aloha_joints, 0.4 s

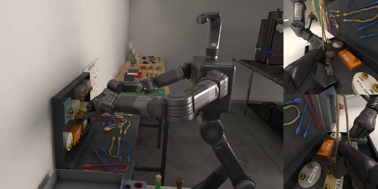R joints 62 8 -62 72 46 -45 -50, 629 84 986, 72 0 -69, 0 100 0, 0, tips 16 41 104, 20 48 107, 7 45 62, -10 43 56, -22 42 51. L joints 85 57 -94 91 -59 23 65, 609 224 1041, 86 -9 -51, 17 98 10, 13, tips 18 -27 106, 17 -67 108, 6 -44 74, -10 -40 66, -21 -39 59. Torso joints 352. Base. Camera 325 1339 1513, 2 -96 -29, -100 -3 4
[1.486, 1.003, -1.649, 1.585, -1.021, 0.409, 1.136, 0.14, 0.018, -0.027, 0.106, 0.017, -0.067, 0.108, 0.006, -0.044, 0.074, -0.010, -0.040, 0.066, -0.021, -0.039, 0.059, 1.080, 0.141, -1.075, 1.262, 0.810, -0.793, -0.869, 0.00, 0.016, 0.041, 0.104, 0.020, 0.048, 0.107, 0.007, 0.045, 0.062, -0.010, 0.043, 0.056, -0.022, 0.042, 0.051, 0.352, 0.000, 0.000, 0.000]

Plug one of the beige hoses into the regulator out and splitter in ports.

[1.486, 1.002, -1.649, 1.585, -1.021, 0.409, 1.135, 0.14, 0.018, -0.027, 0.106, 0.017, -0.067, 0.108, 0.006, -0.044, 0.074, -0.010, -0.040, 0.066, -0.021, -0.039, 0.059, 1.081, 0.140, -1.074, 1.259, 0.811, -0.792, -0.871, 0.00, 0.019, 0.055, 0.097, 0.023, 0.035, 0.097, 0.007, 0.045, 0.063, -0.010, 0.043, 0.055, -0.022, 0.042, 0.051, 0.352, -0.001, 0.000, 0.000]
